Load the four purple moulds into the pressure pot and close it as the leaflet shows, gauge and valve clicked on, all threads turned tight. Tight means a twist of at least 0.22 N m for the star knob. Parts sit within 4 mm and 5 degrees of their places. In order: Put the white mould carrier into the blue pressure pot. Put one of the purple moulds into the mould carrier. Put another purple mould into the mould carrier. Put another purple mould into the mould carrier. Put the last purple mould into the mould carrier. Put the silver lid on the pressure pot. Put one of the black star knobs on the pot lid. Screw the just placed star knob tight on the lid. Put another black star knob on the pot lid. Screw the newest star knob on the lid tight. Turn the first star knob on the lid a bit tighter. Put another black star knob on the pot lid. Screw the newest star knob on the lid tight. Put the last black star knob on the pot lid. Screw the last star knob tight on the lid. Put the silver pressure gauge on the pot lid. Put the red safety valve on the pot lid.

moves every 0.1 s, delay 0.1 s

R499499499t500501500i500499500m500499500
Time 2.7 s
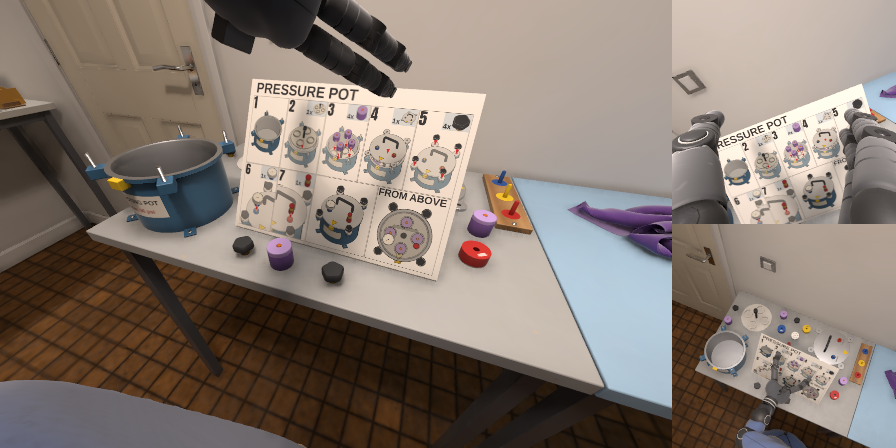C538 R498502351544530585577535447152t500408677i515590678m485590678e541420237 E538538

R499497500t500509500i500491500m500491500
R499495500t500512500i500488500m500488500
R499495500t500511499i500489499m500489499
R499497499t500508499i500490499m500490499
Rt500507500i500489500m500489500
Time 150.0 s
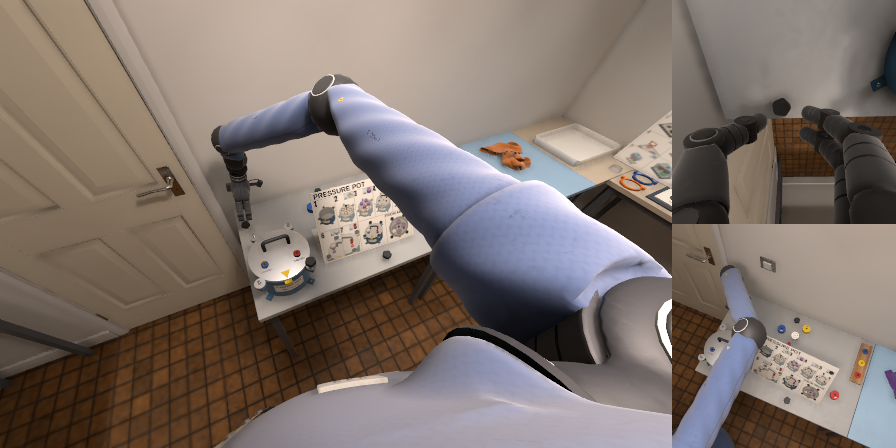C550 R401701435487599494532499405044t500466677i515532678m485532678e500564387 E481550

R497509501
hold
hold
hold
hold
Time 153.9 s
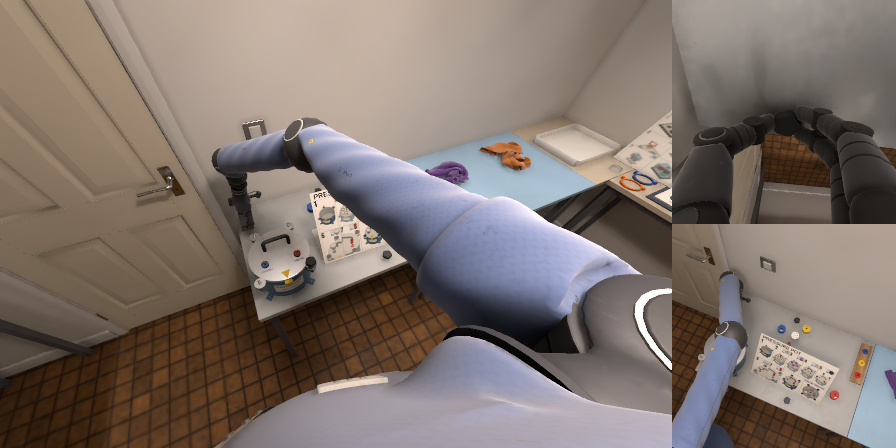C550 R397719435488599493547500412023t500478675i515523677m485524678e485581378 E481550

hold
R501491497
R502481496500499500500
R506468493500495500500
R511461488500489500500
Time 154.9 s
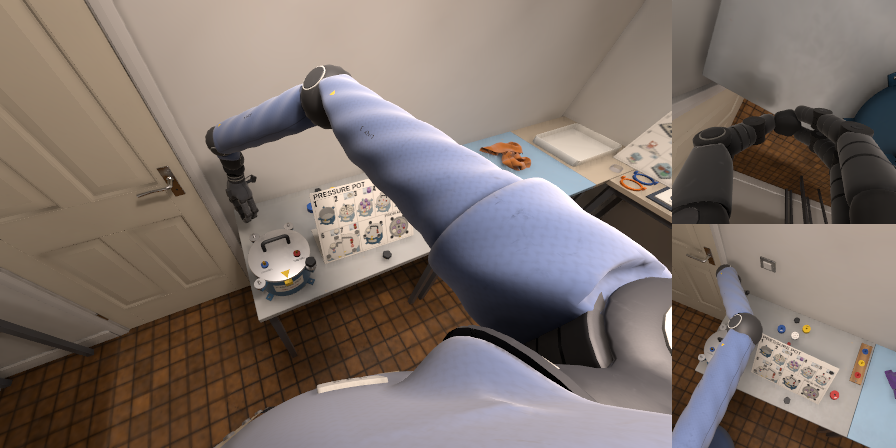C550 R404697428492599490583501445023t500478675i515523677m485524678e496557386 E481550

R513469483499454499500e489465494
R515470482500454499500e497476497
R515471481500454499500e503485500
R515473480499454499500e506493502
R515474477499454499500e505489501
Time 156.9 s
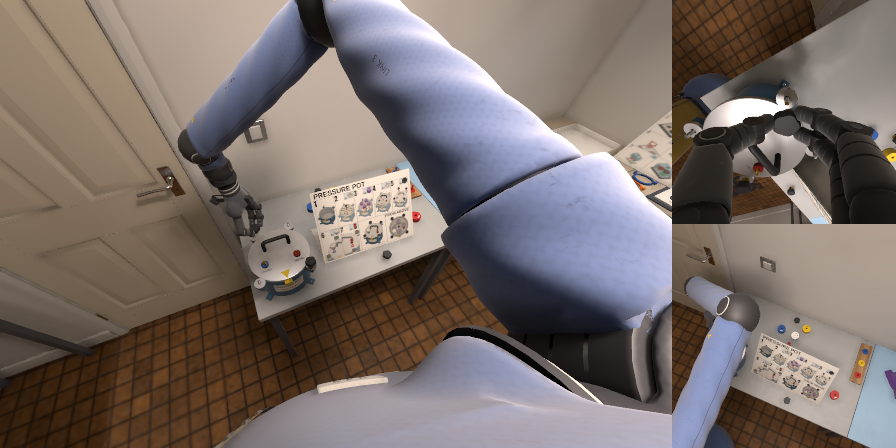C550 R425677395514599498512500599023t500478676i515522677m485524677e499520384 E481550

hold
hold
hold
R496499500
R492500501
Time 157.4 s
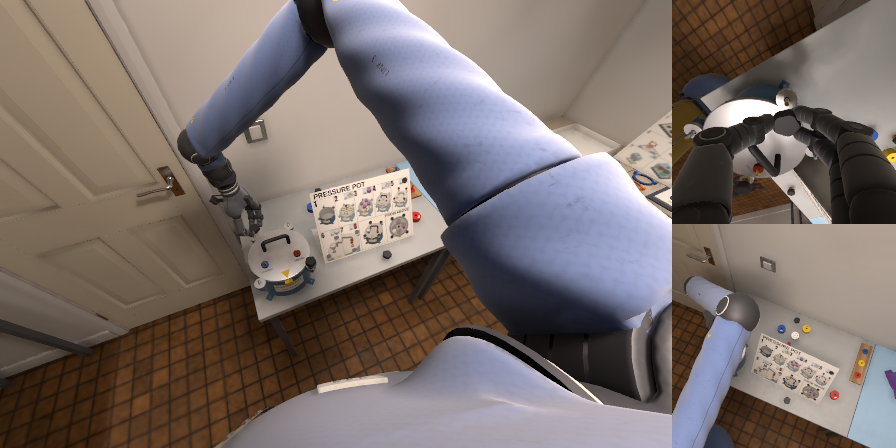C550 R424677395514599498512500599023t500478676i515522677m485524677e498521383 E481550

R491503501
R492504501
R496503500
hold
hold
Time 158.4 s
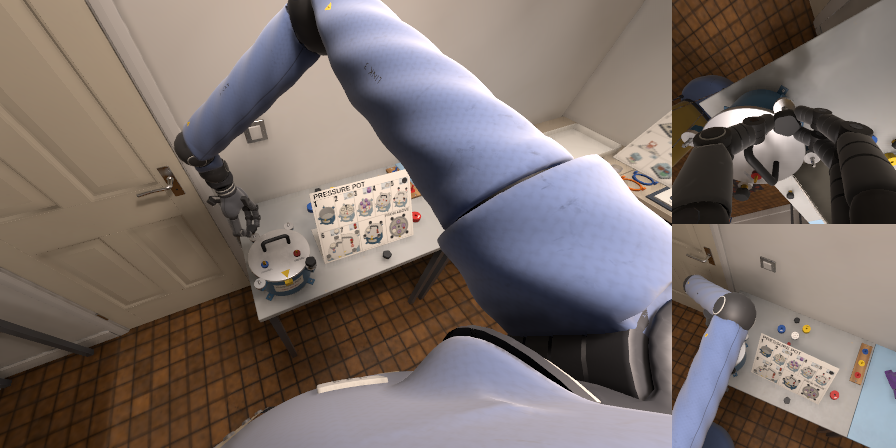C550 R422680396514599498512500599023t500478676i515522677m485524677e495523383 E481550

R500505498i500478492
R500505499
R500507498
R500498498
Rt500528487m500478493
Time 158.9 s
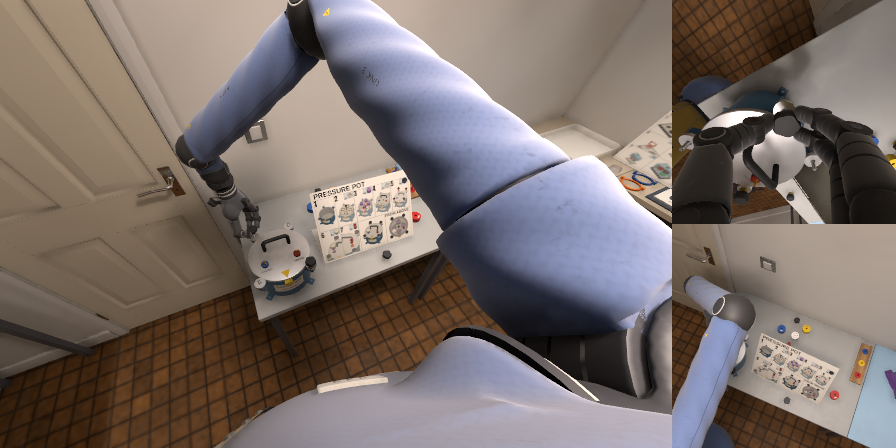C550 R421680396514599498512500599023t500477676i515522677m485523677e495524383 E481550

R500500499
hold
hold
hold
hold
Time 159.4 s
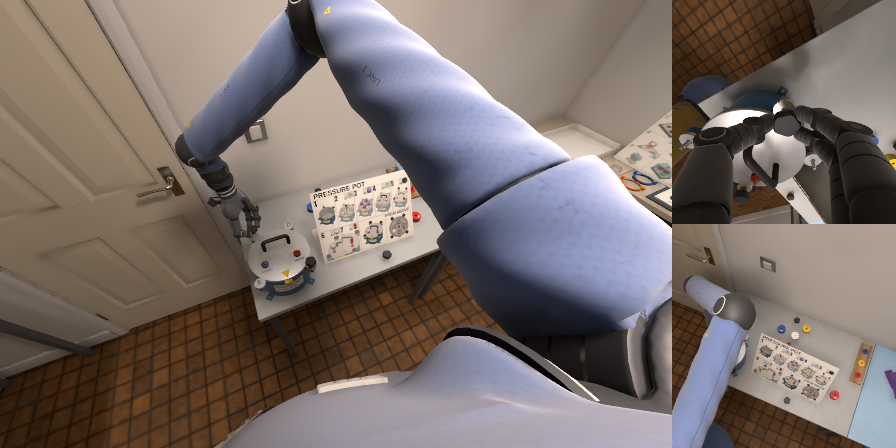C550 R422680396514599498512500599023t500478675i515522678m485524678e495524383 E481550

R500501498
hold
Ri500477491m500477491
hold
R500499499
hold
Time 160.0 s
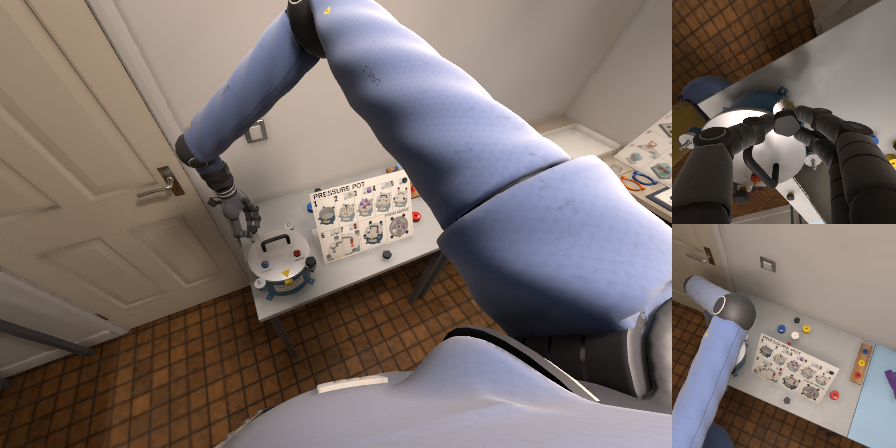C550 R422680396514599498512500599023t500478675i515522677m485524678e495524383 E481550

hold
R500498498
R500498497
hold
R499500499
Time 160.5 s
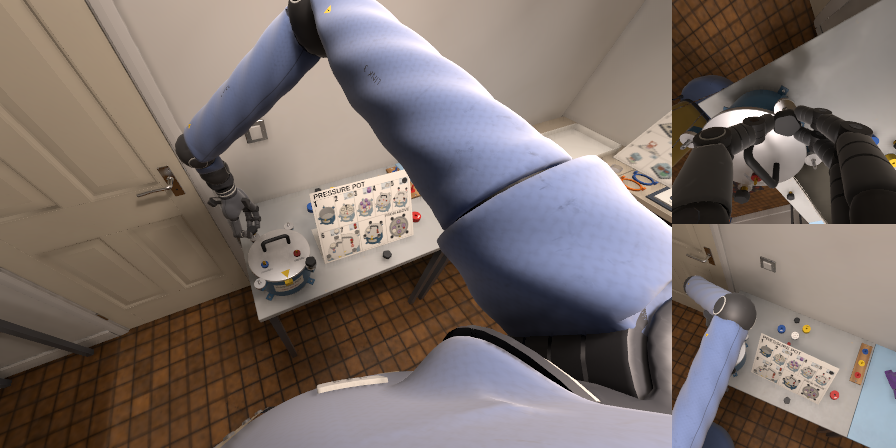C550 R422680395514599498512500599023t500478675i515522678m485524678e495524383 E481550

R499501499
R500502499
R500502499
R500501499
R500501499
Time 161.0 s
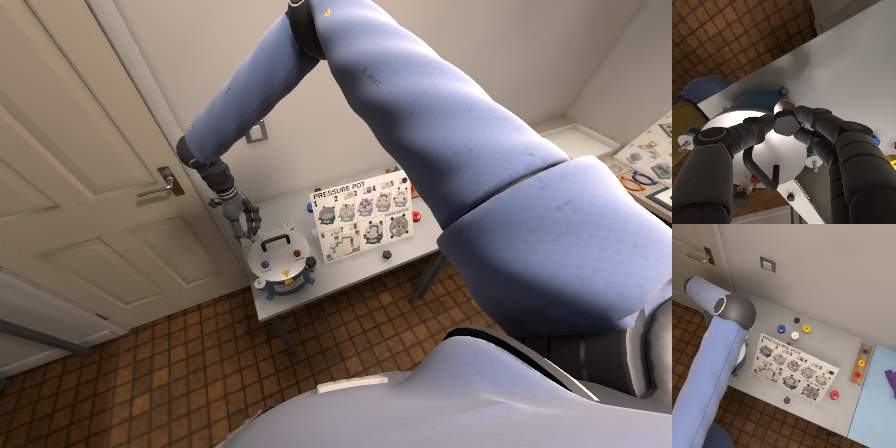C550 R422681395514599498512500599023t500478675i515522678m485524678e495525383 E481550

R500501499
R500502499
R500502499
hold
R500501499500500500500
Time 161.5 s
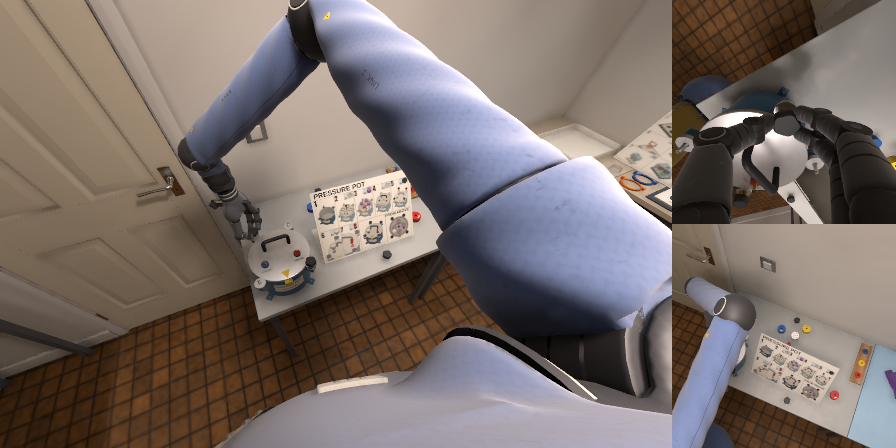C550 R422683395514599498512500599023t500478675i515522677m485524678e495526383 E481550

R500501498
R500501498499500501500
hold
R500500499
R500501499
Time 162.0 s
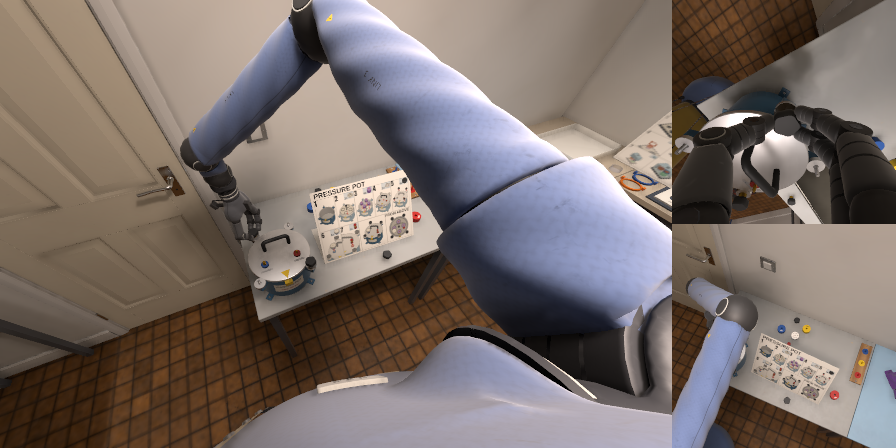C550 R422684395512599497512502599023t500478675i515522677m485524678e496526384 E481550

R500502498
hold
R500502498
R500503498501500500500
R500503498502500500500
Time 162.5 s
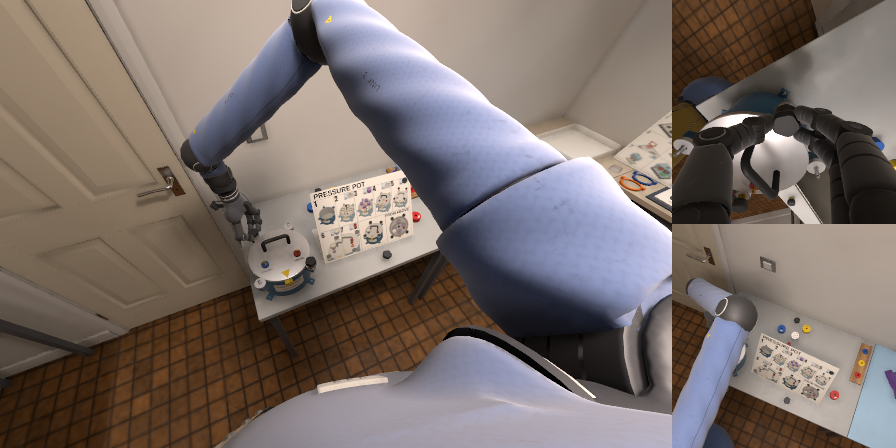C550 R422684395512599498512500599023t500477676i515522677m485523677e496527384 E481550

R500503498503500500500
R500502498503500500500
hold
R500501498501500500500
hold
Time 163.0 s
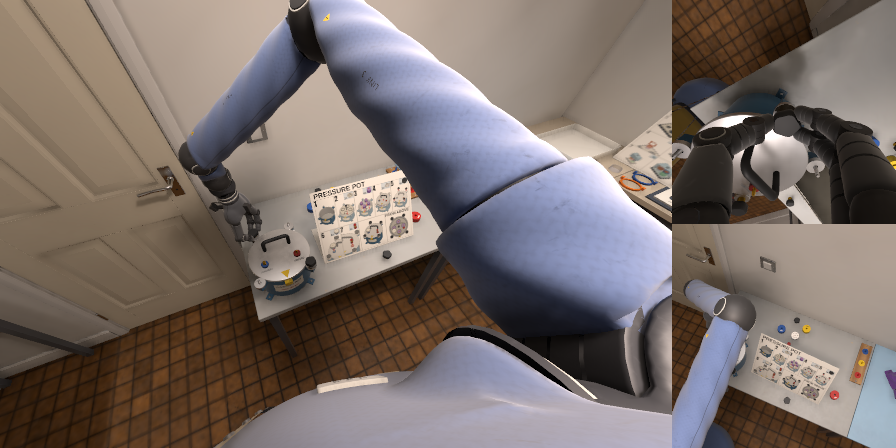C550 R422684395512599502512497599022t500478676i515522677m485523677e495526384 E481550

R500499499500500500500
hold
hold
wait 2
R501499499499500507500t500526489i500479492m500478492
R502499499499503512500t500524490i500480493m500480493
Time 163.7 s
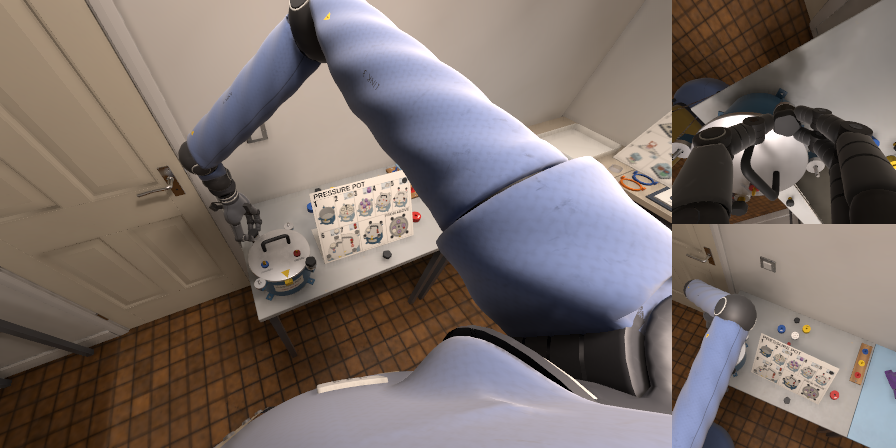C550 R422684395512599502512497599023t500478676i515522677m485523677e495526383 E481550

R502499500500522510500t500523490i500481493m500481493
R500499500500541505500t500521492i500483494m500482494
R498500499500552501500t500521492i500484494m500484495
R498499499500554500500t500520492i500485494m500485495
R499500499500554501500t500519492
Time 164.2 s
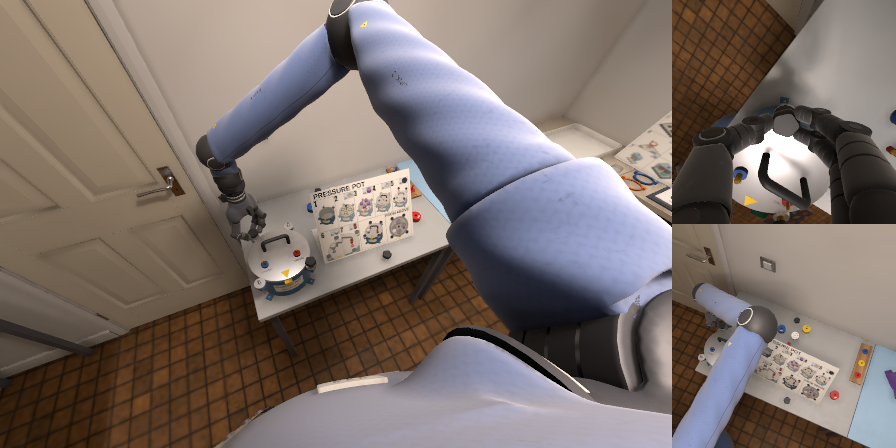C550 R421684395501600500566499575023t500477676i515522678m485523677e512535391 E481550

R499500499500554501500t500518493i500486495m500486496
R500499499500554500500e510525505
R499500498500553500500m500487496
R499500498500553500500
R500499498500553500500t500517493i500487495
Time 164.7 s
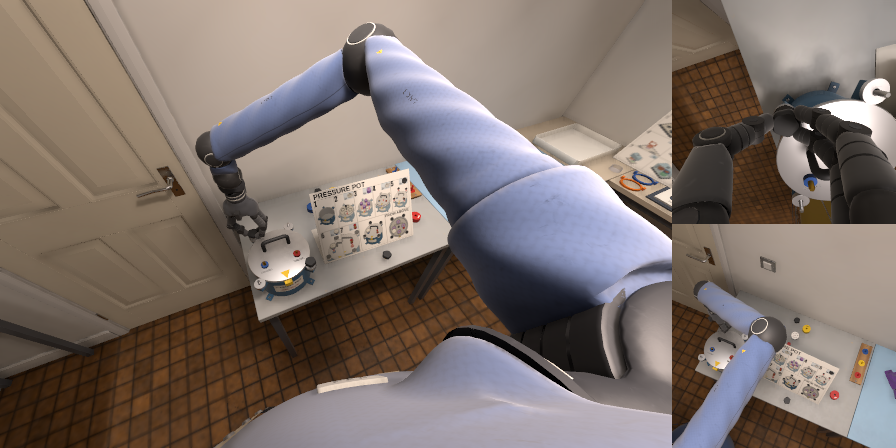C550 R421685396500600500599500488023t500477676i515522678m485523677e519548394 E481550

R500500498500553500500
R499500498500552500500e506522501
R499499498500551500500t500518493
R499500498500551500500
R499500498500551500500t500519493i500486495e504520500
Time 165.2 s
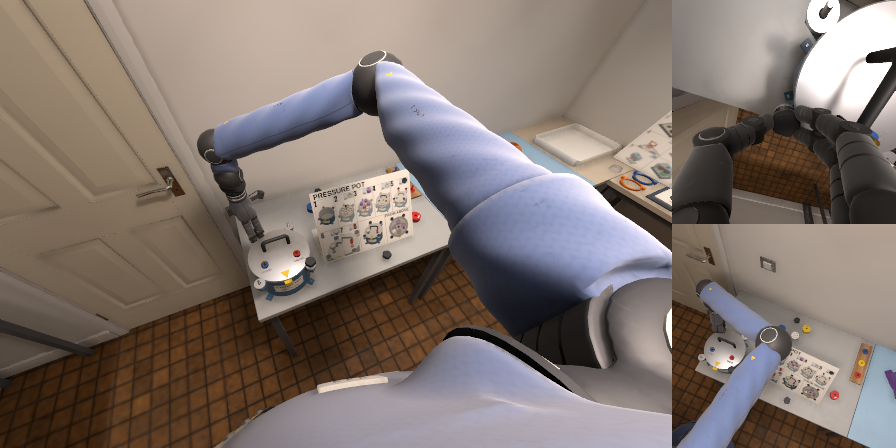C550 R422684396500600500555500417023t500476676i515522678m485523677e522557395 E481550

R499500498500551500500
R499499498500551500500
R499499498500551500500
R498500498500551500500e501518498
R498500498500551500500
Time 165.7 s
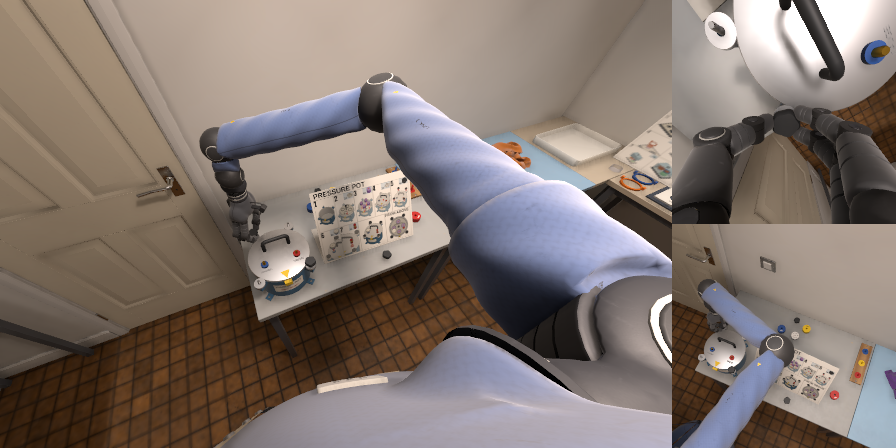C550 R422684396500600500465500406023t500477676i515522678m485523677e526567395 E481550

R498499498500551500500
R498500498500551500500
R498500498500551500500e499515498
R498500499500551500500
R498499499499550500500
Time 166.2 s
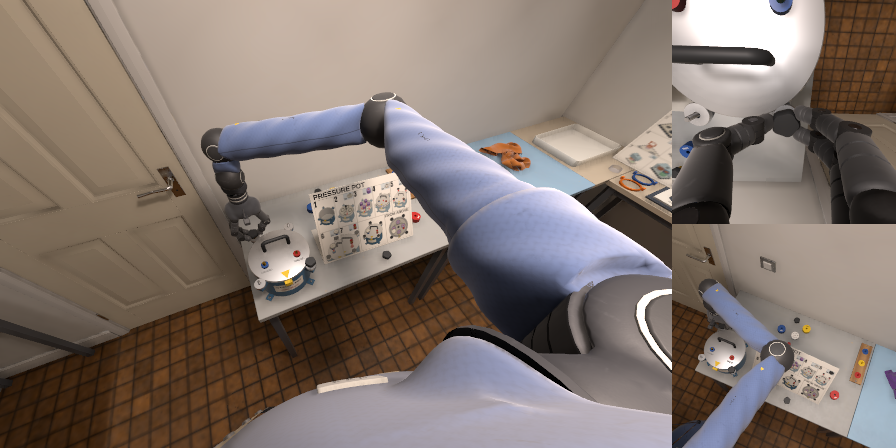C550 R422685395500600501402500481023t500477676i515522678m485523677e528577394 E481550

R498499499499549500500
R498500499500549500500e499510498
R498499499500549500500e499504499
R498499499500549500500e499503499
R498500499500549500500e499503499
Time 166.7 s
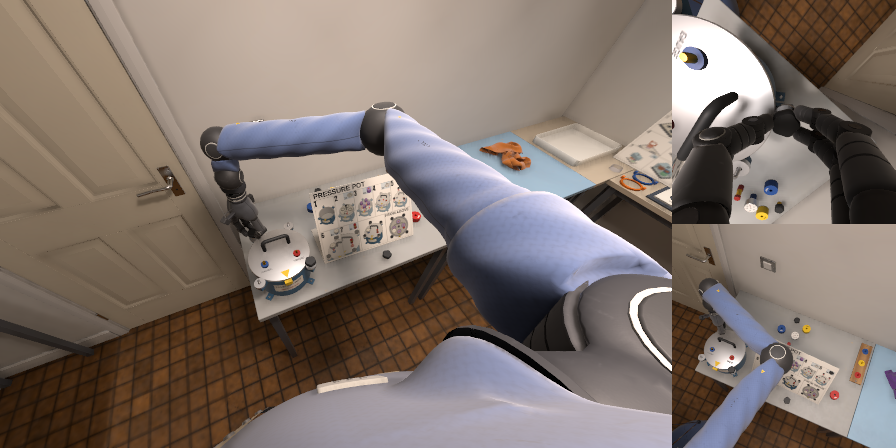C550 R422684395500600500424500565023t500476676i515522678m485523677e528581393 E481550

R498500500500540500500
R499499500500521500500e500500500
hold
hold
hold
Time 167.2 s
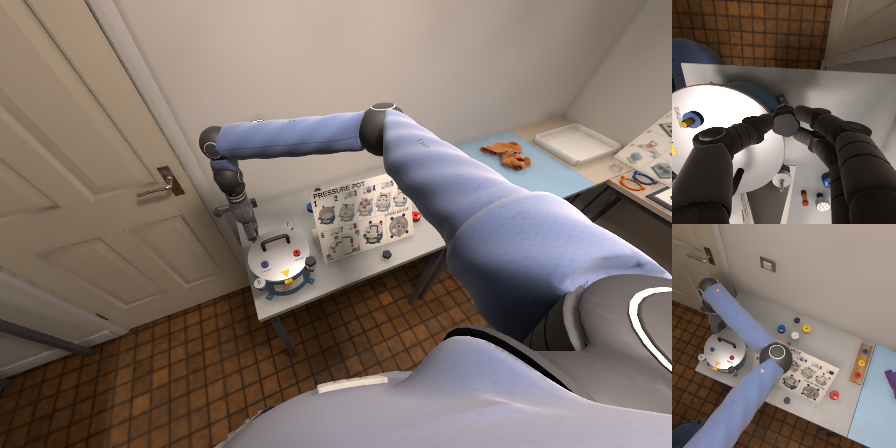C550 R422684395500600500461500592023t500476676i515521678m485523677e528580393 E481550

R500499499500500500500
hold
hold
hold
Rt500512495i500491496m500492498e499496501
Rt500503499i500498499m500498500e499493501
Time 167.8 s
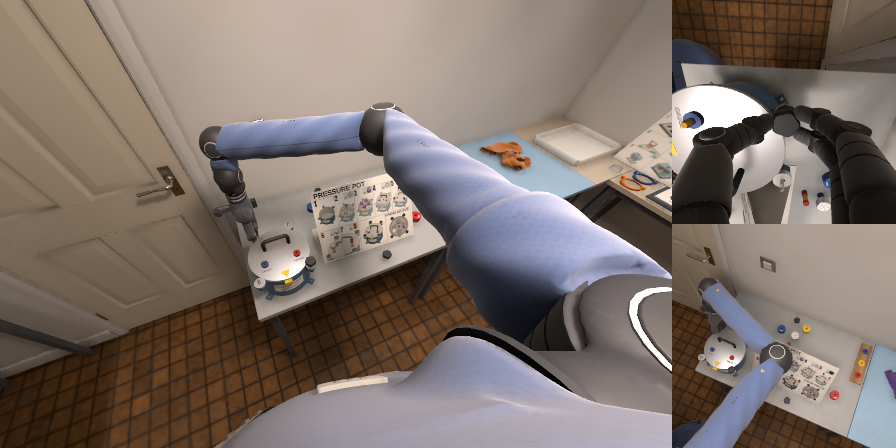C550 R422684395501600500462500592023t500476676i515522678m485523677e528580393 E481550

R499499500t500499500i500501500m500501500e499491501
R499500500500498501500t500498500i500502500m500502500e499489502
R500500499500495501500t500497500i500504500m500504500e500497501
R500499499500489500500t500495500i500507500m500506500e500505499
R499499499501475500500t500492500i500510500m500507501
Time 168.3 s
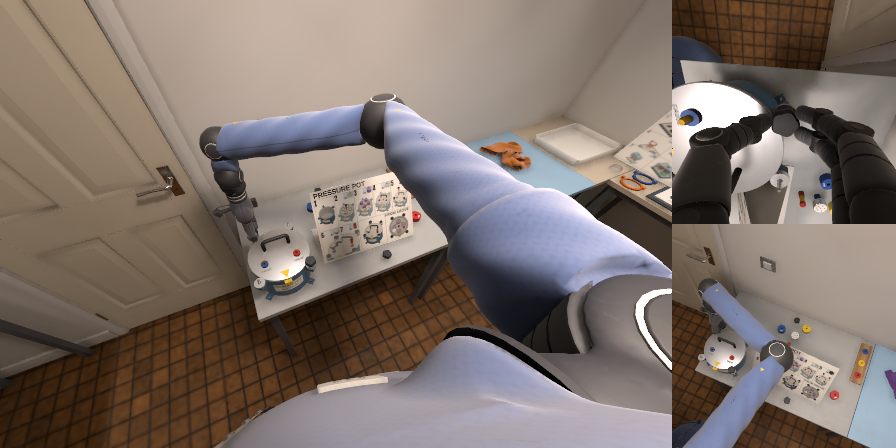C550 R422684395500600500455500589033t500472677i515526678m485527677e528577394 E481550

R499499499501460500500t500494500i500507500m500505501
R499498498500451500500t500497500
R500498499500449500500e496485502
R500498499501449500500m500501500
R500498500501449500500
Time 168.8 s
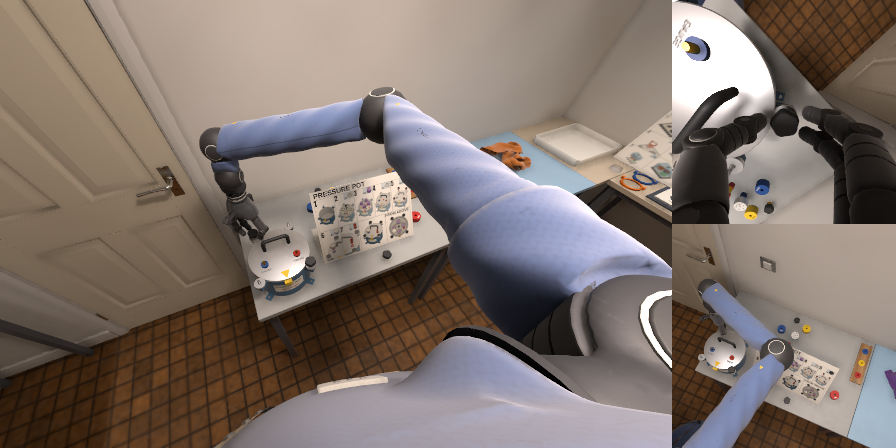C550 R422684395500600500403500525044t500466677i515533678m485532678e527571395 E481550

R500499500500449499500
R499499500500449499500e493485500
R499498499500449500500
R499498499500449500500e494482500
R499499499501449500500
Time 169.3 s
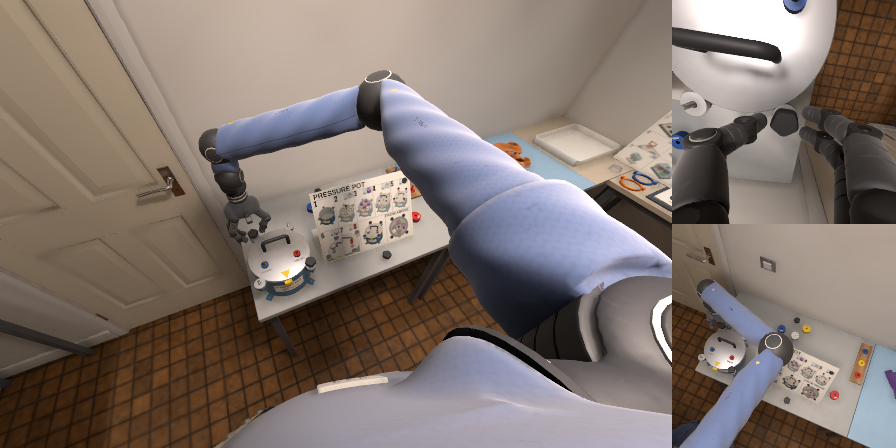C550 R422685396500600500422500437044t500466677i515533678m485532678e524563395 E481550

R498498499501449500500
R499499498500449500500e491482500
R499498499500449500500
R499498499500449500500
R499497499500449500500
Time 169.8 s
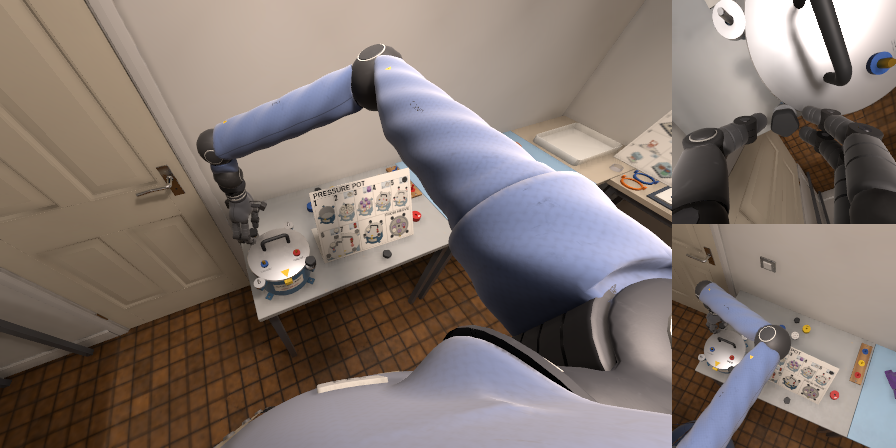C550 R422684396500600500505500400044t500466677i515533678m485532678e521551395 E481550

R499499498501449500500e487481496
R498499498501449500500
R498498498500448500500
R500500498500447500500e488481495
R499498498501446500500
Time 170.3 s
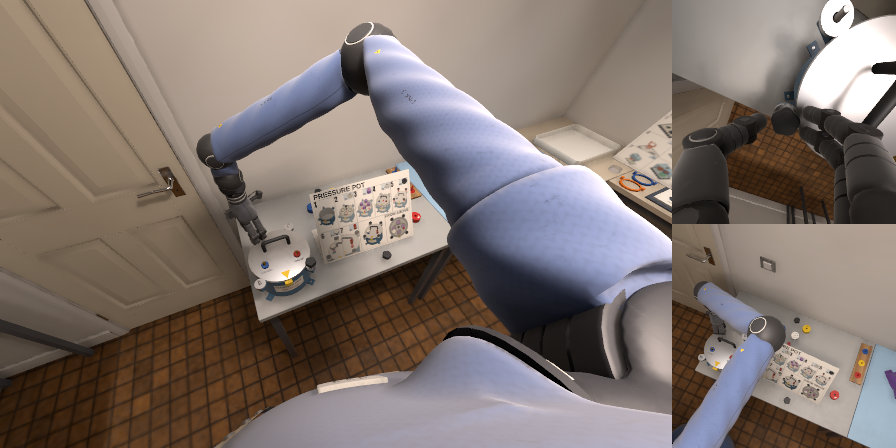C550 R422685396500600500579500438044t500466677i515533678m485532678e516544393 E481550

R499498498500446500500
R499498498500447500500
R500499498500447500500t500504500i500496500m500496500e483478491
R500498498500447500500t500512500i500488500m500489500
R500498497500449500500t500507498i500494499m500495499
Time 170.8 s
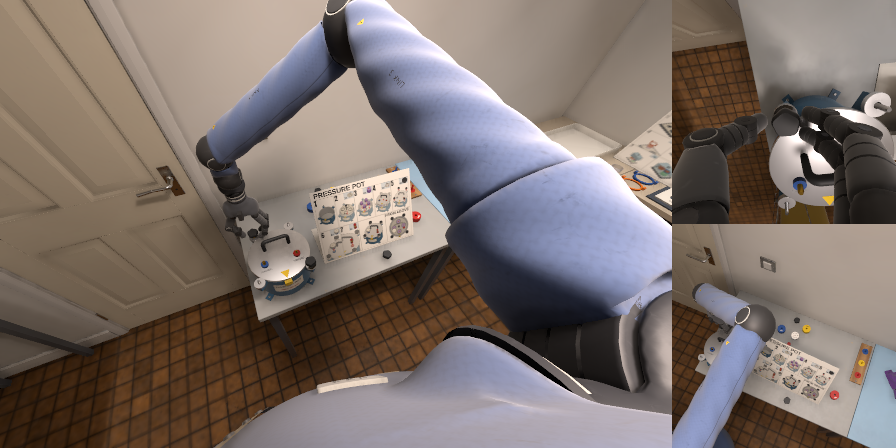C550 R421684395500600500591500540036t500470677i515529678m485529678e506527388 E481550

R500498498500467500500t500504500i500496500m500496500
Rt500503499i500497499m500498499e502506502
R500499499500500500500t500514496i500488497m500489497
R500500499500505500500t500521492i500483495m500483495e508515506
R499499499500522500500t500520492
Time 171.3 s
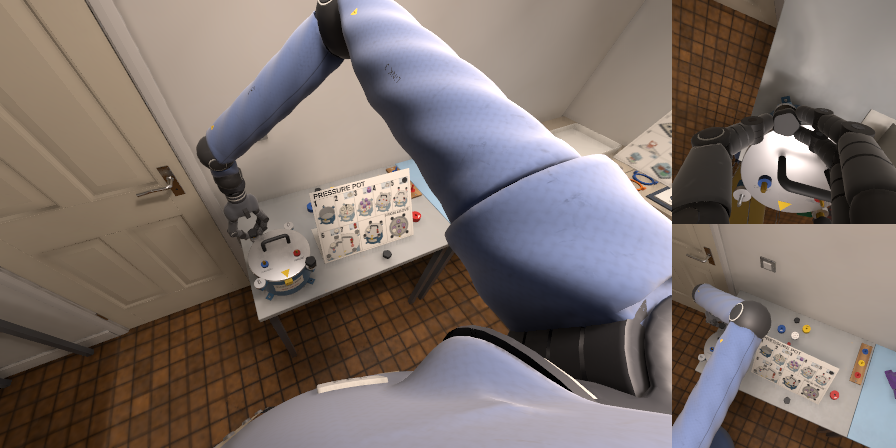C550 R422684395500600500578500563024t500477676i515523677m485523677e507527388 E481550

R499499499500542500500t500520492i500485495
R499499499500552500500t500520492i500484495m500485495
R499499499500554500500t500523490i500482494m500483494
R500499499500554500500t500525489i500480493m500481493
R500499499500554500500i500481493e510526505
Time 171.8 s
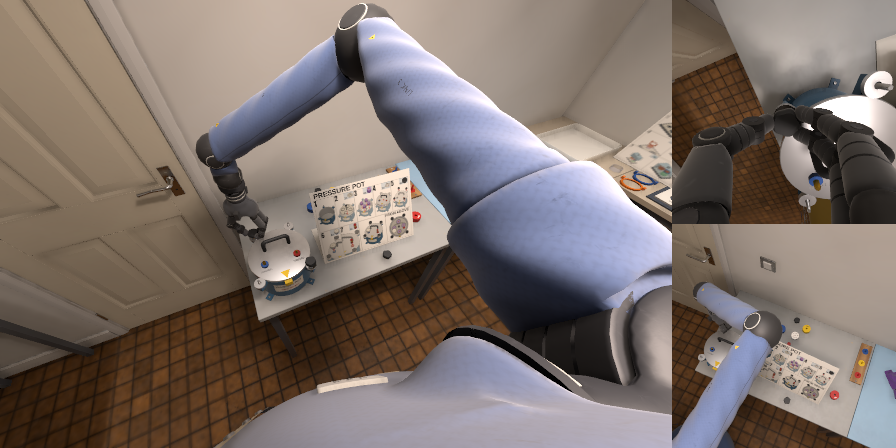C550 R421684395500600500598500480023t500477676i515523677m485523677e515540392 E481550

R500499499500554500500t500524489
R500499499500553500500t500524490m500483494
R500499498500550500500t500523490i500482494e507519503
R500499498500547500500e503512501
R500499498500545500500
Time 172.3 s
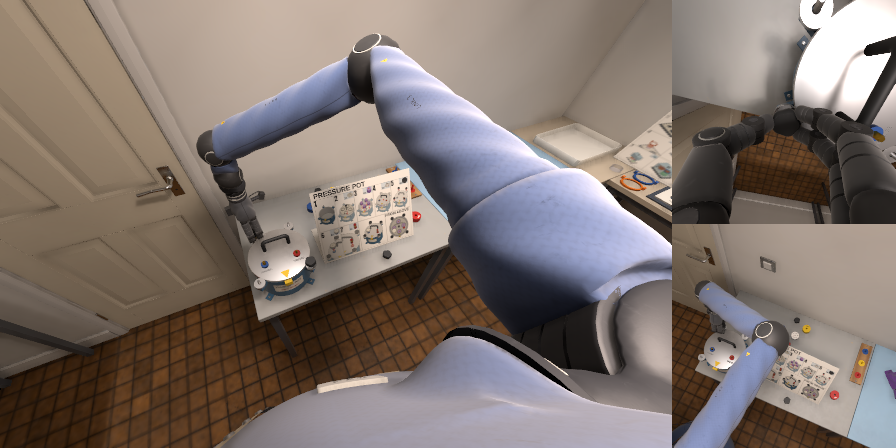C550 R422684396500600500550500413023t500477676i515523677m485522677e519549394 E481550

R500499498500546500500i500483494
R500499498500549500500e506520501
R500499498500551500500
R500499497500551500500m500484494
R499499497500551500500e504521500
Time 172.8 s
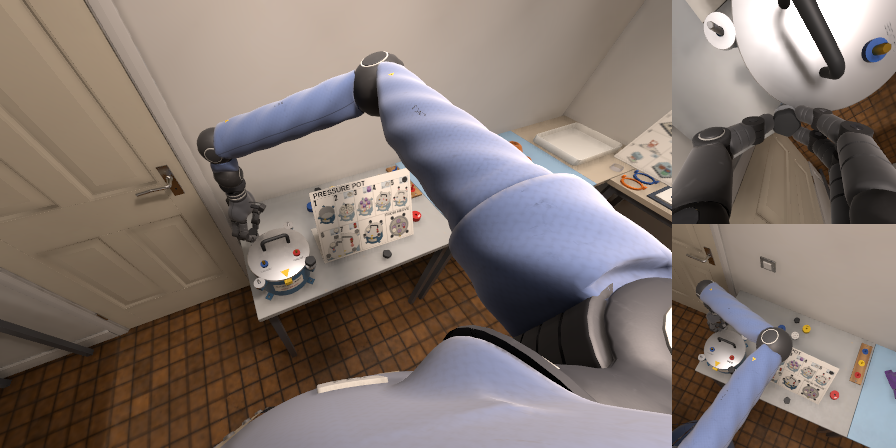C550 R422684396500600500456500410023t500477676i515523677m485523677e524559395 E481550

R499499497500551500500
R499499497500552500500e504517499
R499499497500552501500
R498499497500551500500
R498499498500550500500
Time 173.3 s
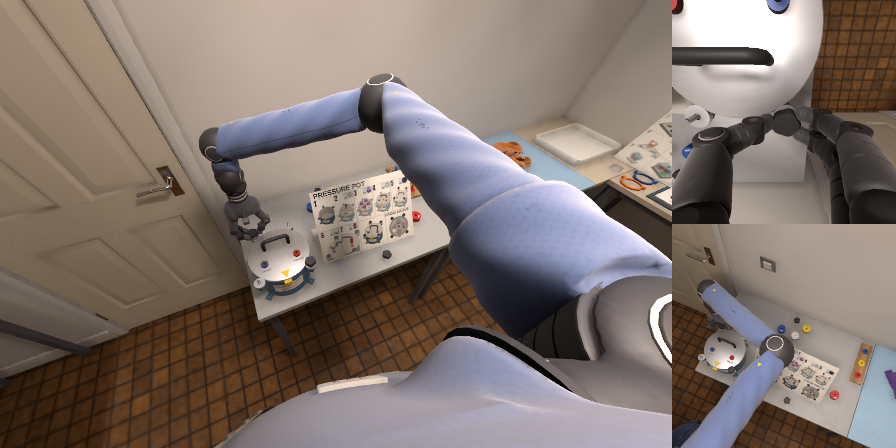C550 R423684395500600500401500483023t500477676i515523677m485522677e526568395 E481550

R498499498500550500500e502516498
R498499498500550501500
R498499498500549500500
R498499499500549500500e500515497
R497499499500549500500
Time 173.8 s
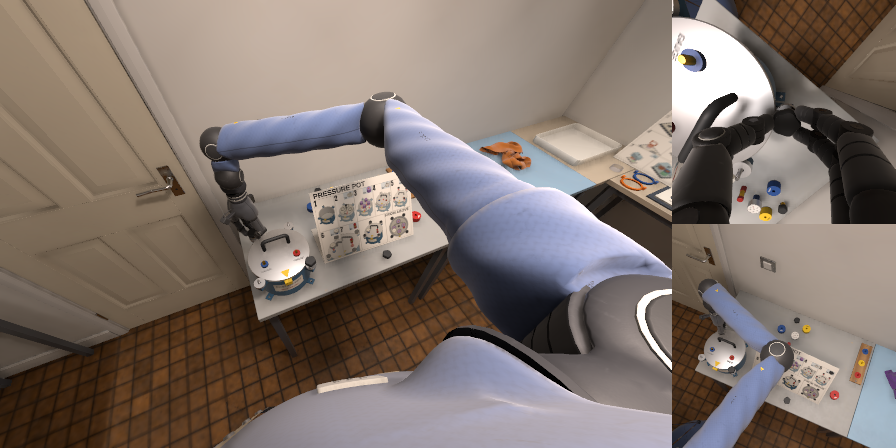C550 R422685395500600500426500567023t500477676i515523677m485522677e527577394 E481550

R498499499500545501500
R498499499500528500500
hold
hold
R499499499500500500500
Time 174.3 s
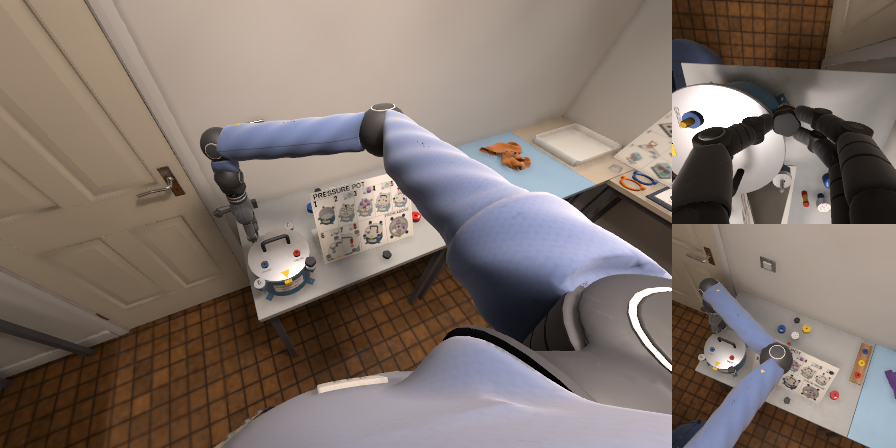C550 R422685395500600500461501592023t500477676i515523677m485522677e528581393 E481550

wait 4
R499499499500500500500
hold
hold
hold
Rt500515494i500489496m500489496e499495501
R499499500501499500500t500504499i500497499m500497499
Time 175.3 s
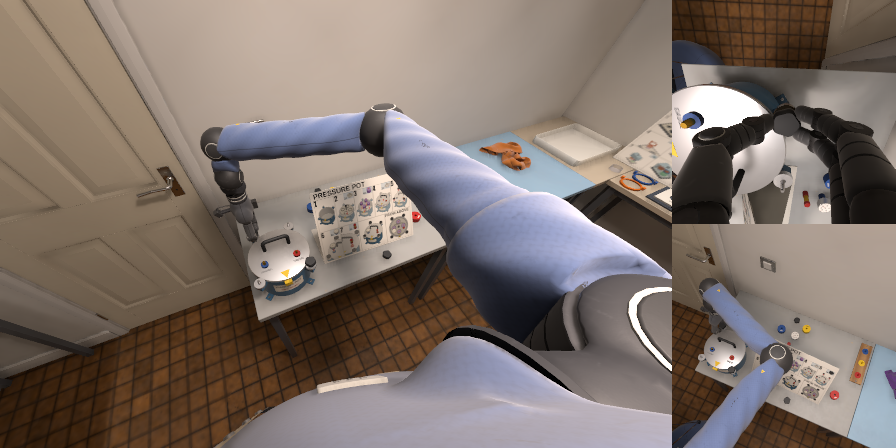C550 R422685395500600499462501592023t500477676i515523677m485523677e528581393 E481550

R498499500t500499500i500501500m500501500e497490501
R499499499501497500500t500498500i500503500m500503500e497490501
R499499499500495500500t500498500i500504500m500504500e499497500
R499500499500490500500t500496500i500506500m500506500e500505499
R500499499500475500500t500492500i500507500m500507500
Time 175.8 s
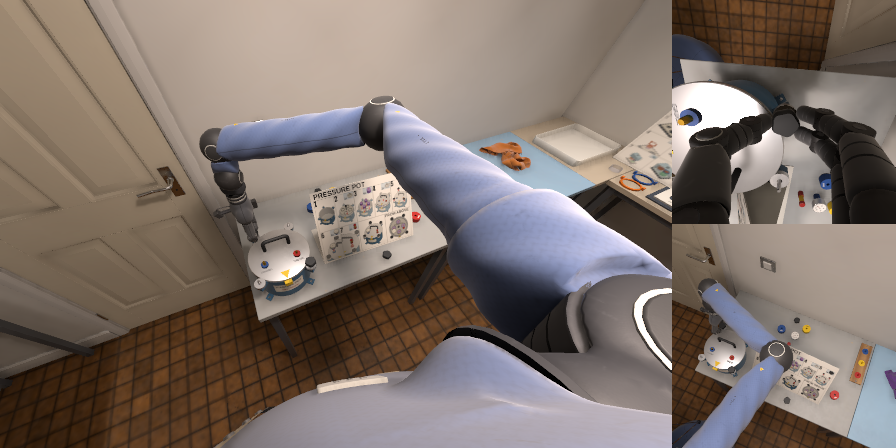C550 R422685395500600500457500590030t500473676i515526678m485526677e527577394 E481550

R500499499500460500500t500492500
R500498499501452500500t500496500m500503500
R499498499501450500500m500501501e497485502
R500498499500449500500m500501501
R499499500500449500500
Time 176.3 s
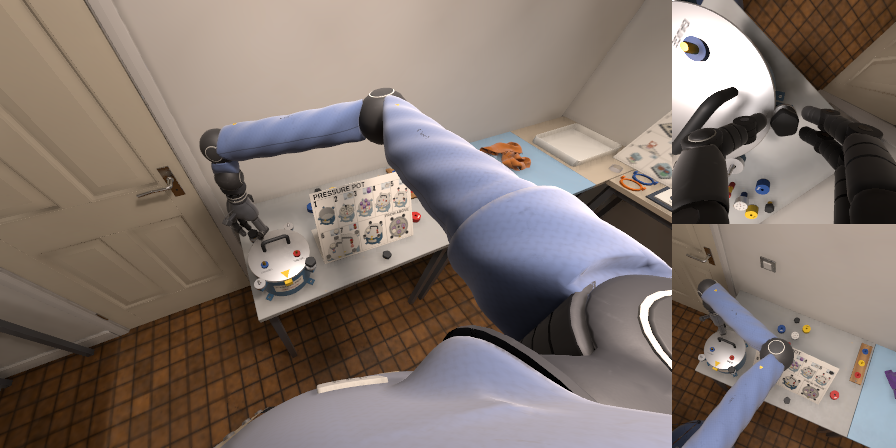C550 R422685395500600500403500526044t500466676i515532678m485532678e527571395 E481550

R500499500500449500500e495485501
R499498499500449500500
R499498500501449500500
R500499499501449499500e492484500
R499498499501449500500
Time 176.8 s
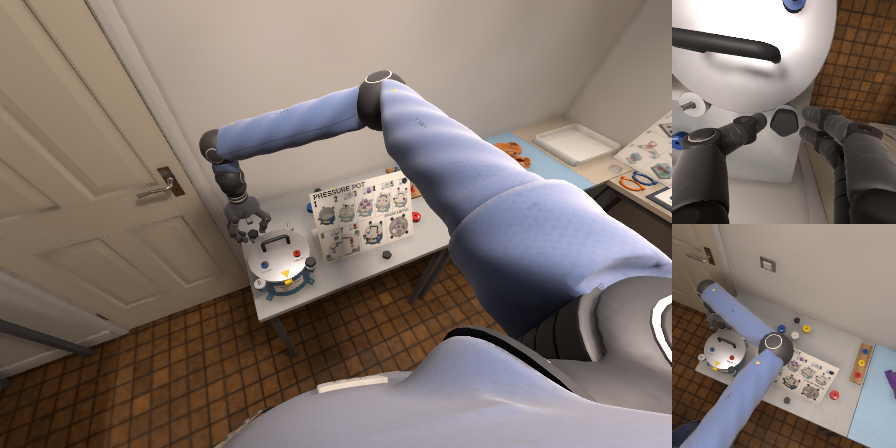C550 R422685396500600500422500437044t500466676i515532678m485533678e524562395 E481550

R498498499500449500500e493480499
R498498499500449500500
R498499499500449500500
R499500498500449500500
R500498499501449500500e490480497
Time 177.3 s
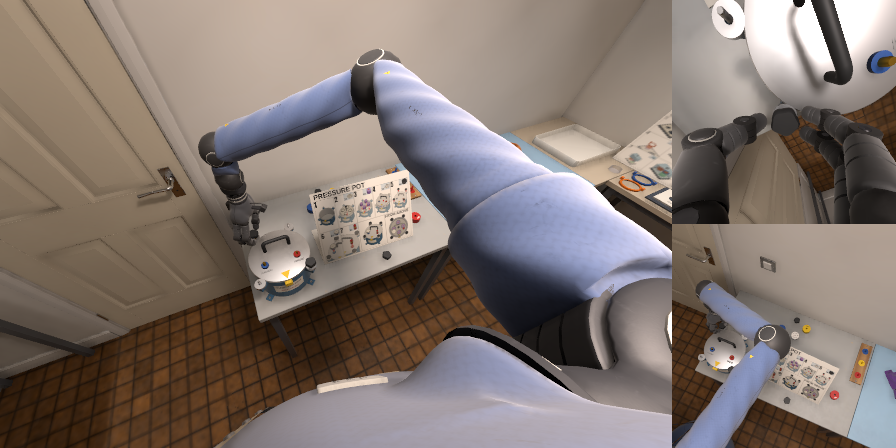C550 R422686396500600500505500400044t500466676i515532678m485533678e520553395 E481550

R499498498501449500500
R499498498500448500500
R498497499500448500500
R499499498500447500500e486478495
R499499497501446500500
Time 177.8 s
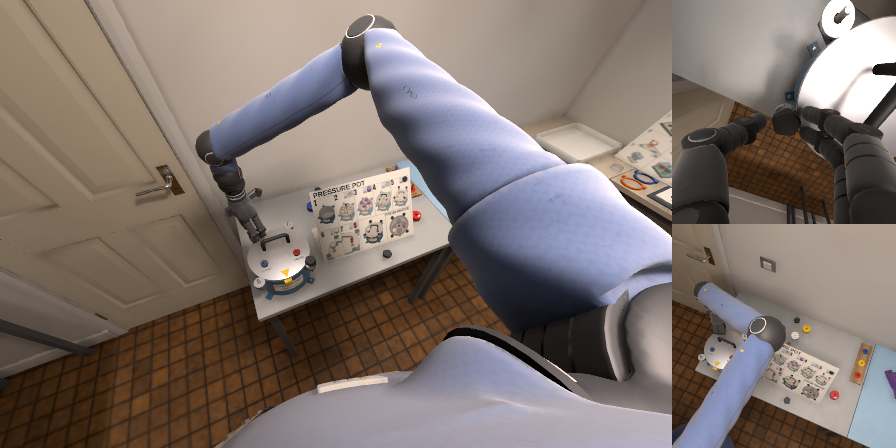C550 R421684396500600500584500446044t500466676i515532678m485533678e514540392 E481550

R499498498501446500500
R500500497500447500500
R500497498500447500500t500503501i500497501m500495500e484477491
R500498498500447500500t500511501i500489501m500488500
R499498498501449500500t500508500i500493500m500493500
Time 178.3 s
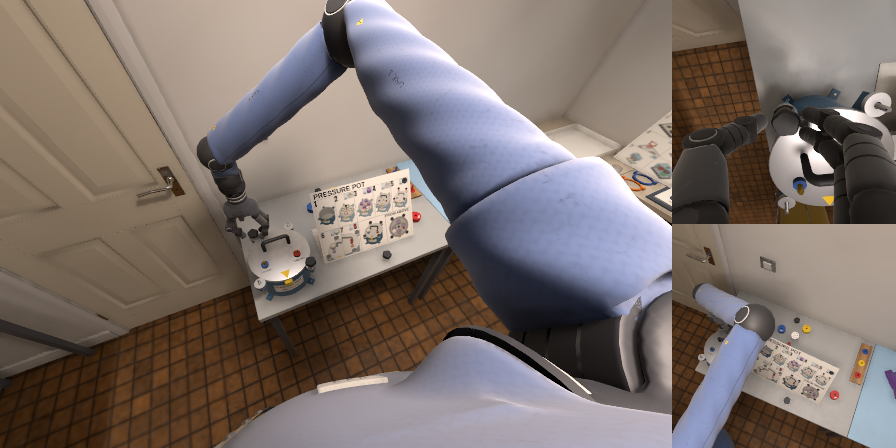C550 R422685395500600500595500531041t500467677i515531678m485530678e508530389 E481550

R500498498500467500500t500508497i500494498m500494498
Rt500515494i500488496m500488496e502506502
R500499499500500500500t500523490i500481493m500481493
R500499499500505500500t500525489i500478492m500478492e508515506
R499499499500522500500t500525489
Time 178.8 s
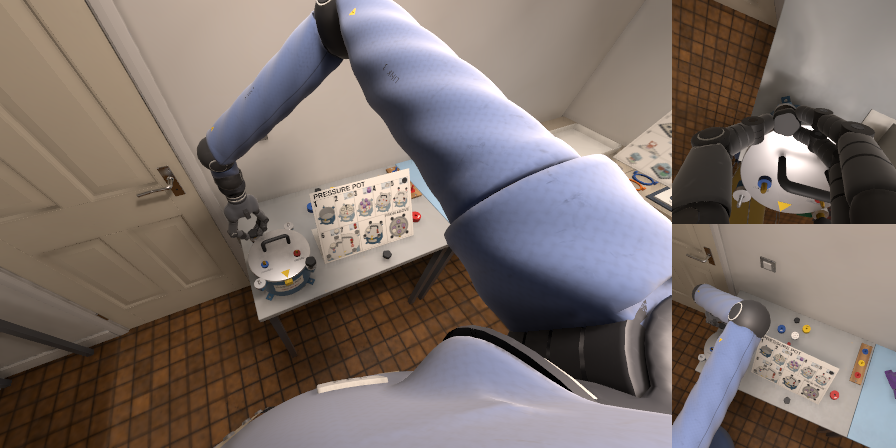C550 R422685395500600500577500563023t500477675i515523677m485522677e506527388 E481550

R499499499500542500500t500527488i500478492m500478492
R499498500500552500500t500526488
R499499500500554500500i500479492m500479492
R499499500500554500500
R500498499500554500500t500525489e510525505
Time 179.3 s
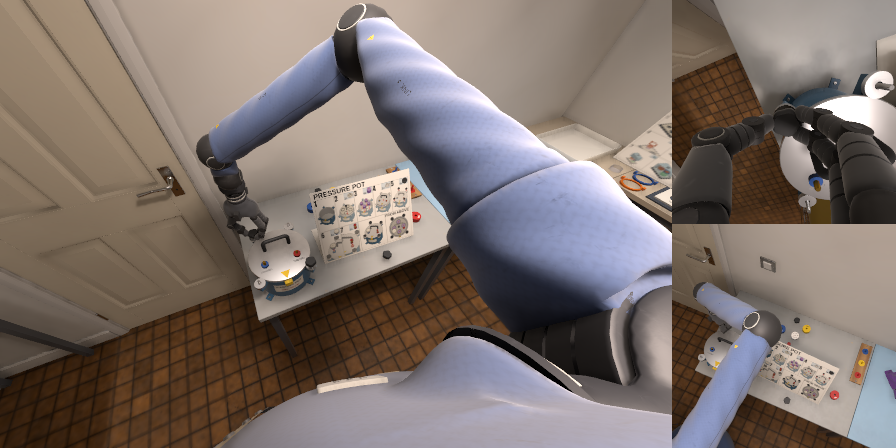C550 R421685395500600500598500480023t500477675i515523677m485522677e514540392 E481550

R500499499500554500500
R500499499500553500500
R500499499500550500500i500480493m500480493e509522504
R500499499500547500500e504512502
R500499498500545500500
